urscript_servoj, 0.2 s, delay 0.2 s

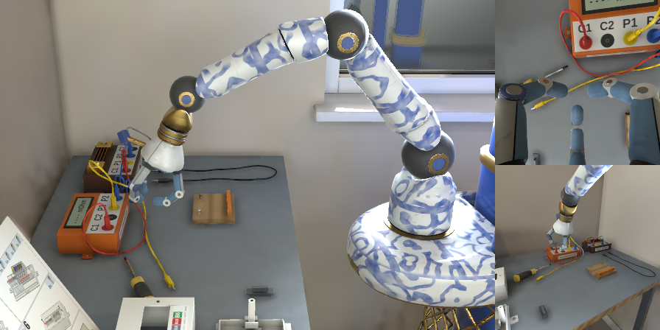R joints 3 32 -9 87 10 39 123, 660 -85 129, 39 -3 -92, -69 -68 -26, 30, tips 0 -23 133, 20 12 132, -20 11 133. Torso joints 455. Base. Camera 757 1198 833, -22 -87 -44, -97 24 1
servoj([0.0466, 0.5547, -0.1490, 1.5157, 0.1664, 0.6855, 2.1402])
rq_move(201)
set_thumb([0.000, -0.023, 0.133])
set_index([0.020, 0.012, 0.132])
set_middle([-0.020, 0.011, 0.133])
set_torso([0.455])
set_base([0.000, 0.000, 0.0000])

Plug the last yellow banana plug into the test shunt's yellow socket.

servoj([-0.1399, 0.8069, -0.2540, 1.2270, 0.2113, 1.0943, 2.6765])
rq_move(200)
set_middle([-0.021, 0.012, 0.133])
set_base([0.000, 0.000, -0.0003])
